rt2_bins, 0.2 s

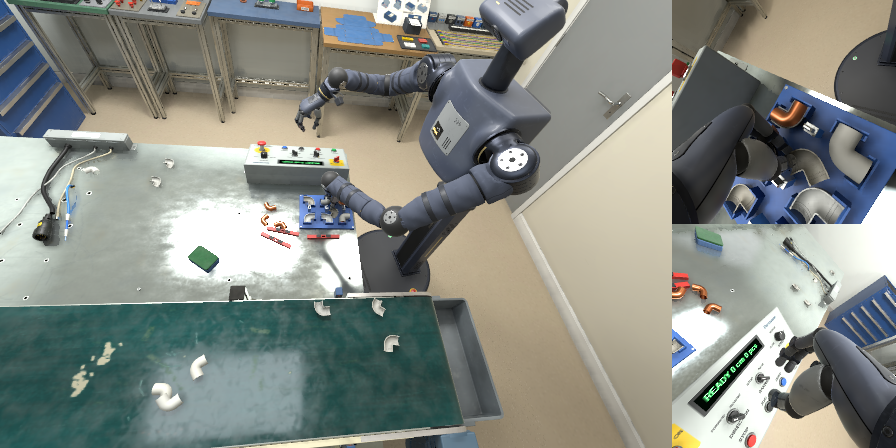R 462 -363 261, 0 0 -100, 100 0 0, 30, tips 15 24 124, 24 70 125, 6 69 125, -10 40 66, -22 39 59. L 394 -117 28, 15 17 -97, 59 77 23, 0, tips 15 -39 125, 16 -54 126, 6 -44 74, -10 -40 66, -21 -39 59. Base. Camera 694 583 1011, -24 -51 -83, -96 25 13

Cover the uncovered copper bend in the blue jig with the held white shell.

0 128 128 128 128 128 128 173 128 128 128 128 128 128 128 128 128 128 128 128 128 128 128 128 128 127 128 128 128 255 128 128 128 128 129 128 128 128 127 128 127 126 128 128 127 128 128 128
